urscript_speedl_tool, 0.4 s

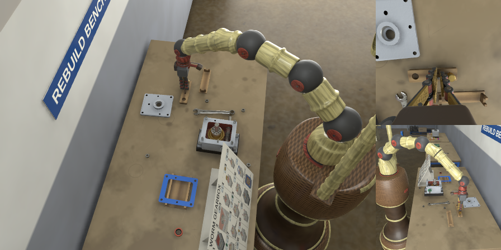R -67 1425 1141, -1 100 0, 18 0 98, 6. Base. Camera 1465, -3 85 53, 100 4 0

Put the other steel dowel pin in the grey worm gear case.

speedl(in_tool([-0.017, -0.022, -0.094, 0.01, 0.00, 0.09]), a=5)
rq_move(255)
set_base([0.000, 0.000, 0.000])
